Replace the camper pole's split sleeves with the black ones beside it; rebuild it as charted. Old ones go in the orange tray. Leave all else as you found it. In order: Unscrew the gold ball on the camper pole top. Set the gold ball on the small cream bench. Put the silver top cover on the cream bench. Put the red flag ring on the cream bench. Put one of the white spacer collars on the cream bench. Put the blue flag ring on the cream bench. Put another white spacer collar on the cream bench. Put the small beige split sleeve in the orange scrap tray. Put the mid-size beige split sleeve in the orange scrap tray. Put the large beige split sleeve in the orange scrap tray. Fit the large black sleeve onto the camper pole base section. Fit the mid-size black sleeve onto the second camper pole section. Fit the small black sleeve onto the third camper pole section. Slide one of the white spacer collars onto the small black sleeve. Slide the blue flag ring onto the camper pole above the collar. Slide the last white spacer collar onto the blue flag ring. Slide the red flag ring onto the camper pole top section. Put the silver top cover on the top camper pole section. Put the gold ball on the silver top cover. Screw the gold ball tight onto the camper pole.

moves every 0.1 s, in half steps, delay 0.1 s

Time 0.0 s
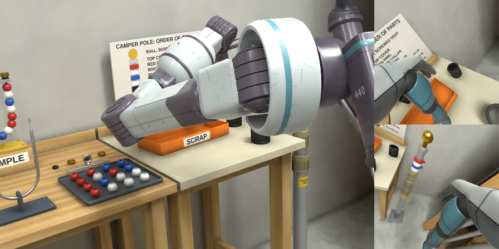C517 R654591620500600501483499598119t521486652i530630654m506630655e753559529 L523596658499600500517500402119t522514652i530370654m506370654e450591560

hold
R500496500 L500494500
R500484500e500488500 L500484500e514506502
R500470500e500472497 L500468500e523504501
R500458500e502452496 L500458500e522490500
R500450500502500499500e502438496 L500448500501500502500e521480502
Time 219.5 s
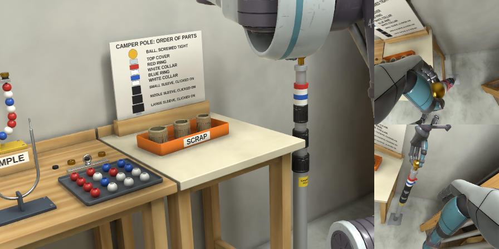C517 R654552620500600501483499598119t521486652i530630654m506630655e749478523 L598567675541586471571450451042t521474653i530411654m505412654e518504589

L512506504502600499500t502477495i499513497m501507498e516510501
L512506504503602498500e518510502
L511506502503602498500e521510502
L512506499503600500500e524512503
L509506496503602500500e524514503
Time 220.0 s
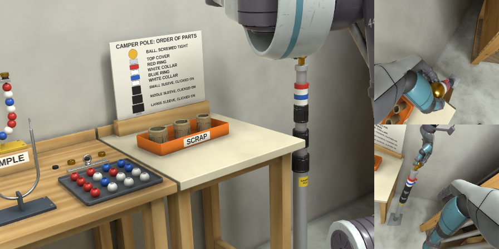C517 R654552620500600501483499598119t521486652i530630654m506630655e749478523 L599567675501586449501449414042t522474653i530411654m506412654e525505590

L513506494502604499500e523514498
L510506493503604498500e520512501
L506506491502606499500e520512501
L505506489502606499500e517512500
L503506491500608497500e512510499
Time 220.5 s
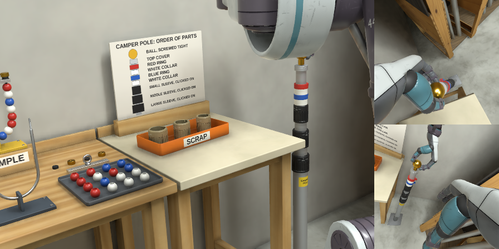C517 R654552620500600501483499598119t521486652i530630654m506630655e749478523 L599567674458586472429449451042t522474653i530411654m506412654e532508591

L502506489500610497500t501476495i500514497m500507498e506510501
L499506488502612499500e500510500
L495506489500614500500e496508501
L492506491499616498500e490506500
L492506491499616498500e483506500
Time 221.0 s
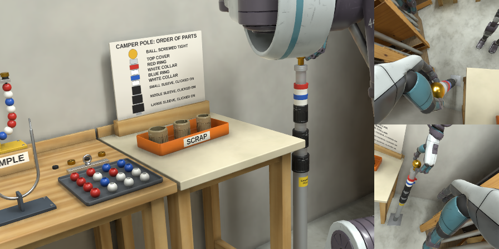C517 R654552620500600501483499598119t521486652i530630654m506630655e749478523 L598567673454586523423449537042t521474653i530411654m506412655e533509591

L489506495499616498500e480504499
L488506496497616500500e478502500
L488506501498616501500e477500499
L490506502498612501500e477498499
L491506504498600501500e479498498
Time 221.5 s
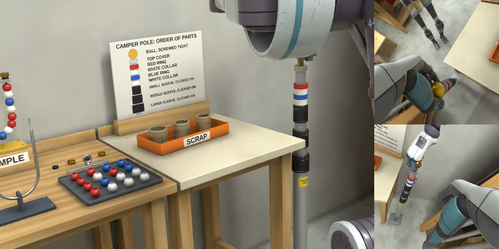C517 R654552620500600501483499598119t521486652i530630654m506630655e749479523 L597567674499586551498449586042t521474653i530411654m505412655e526509590

L493506505498584501500t501479495i500513497e483498497
L495504503498554501500t501490498i500506499m500503499e492498499
L498502501498522501500t500500501i499500500m500500501
L501500502500506500500t500501500i500499500m500499500
Li500499500m500499500
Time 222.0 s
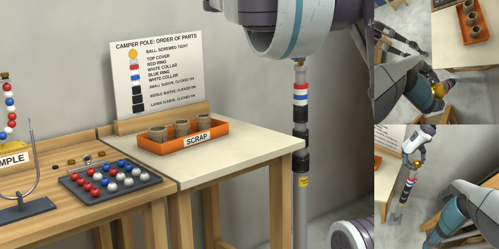C517 R654552620500600501483499598119t521486652i530630654m506630655e749479523 L597568674524587544542450576045t521476653i530410655m505411655e522508590

L502500499500482500500t500500499i500499500m500499499
L505500497498452501500t500501500i500499500m500498500
L509500496498424501500t500504500i500495500m500494500e526502502
L514502495498404501500t500507500i500492500m500491500e530502501
L513502498498392501500t500505500i500494500m500493500e530504501
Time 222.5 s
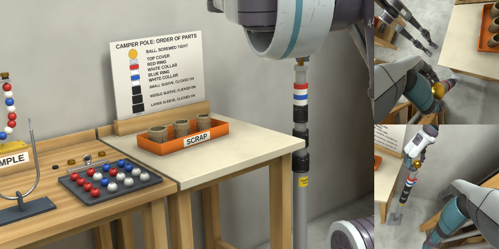C517 R654552620500600501483499598119t521486652i530630654m506630655e749478523 L598567674504586550507450586052t521479653i530406655m505406655e525509590

L513502501497388500500i500498500m500497500e530504501
L511500505499386498500e527502501
L510498508500384500500e522500500
L508502509500384500500e517500500
L507504510499386498500e508500501
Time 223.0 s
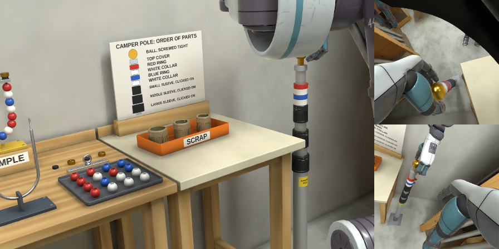C517 R654552620500600501483499598119t521486652i530630654m506630655e749478523 L599567674457586527427449546061t521483653i530402655m505401655e534509591

L504496512500388497500e500494503
L499500513500388500500e492496499
L496500512500392500500e486496500
L494500512502394499500e475494503
L491500511502396499500e468492500
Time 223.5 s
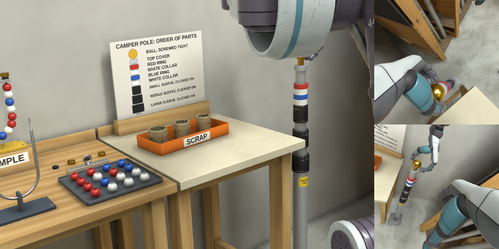C517 R654552620500600501483499598119t521486652i530630654m506630655e749479523 L600567674456586475424449459061t521483653i530402655m505401655e535508591

L490500510500398500500e467492498
L490500507500400500500e466492500
L489500505500400500500e460492499
L488496504500400500500e462488497
L488500501500400500500e466490497
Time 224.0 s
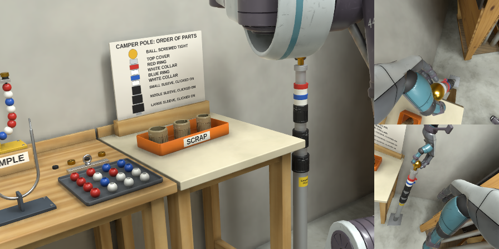C517 R654552620500600501483499598119t521486652i530630654m506630655e749479523 L599567675495586450491450414061t521483653i530402655m505401655e527506590

L489502498500400500500e469490497
L489500498498400501500e475490496
L491500494498400501500e481492497
L493500493498400501500t501497500i500502500m500502500e483494497
L494500492498400501500t500494500i500505500m500506500e490496500
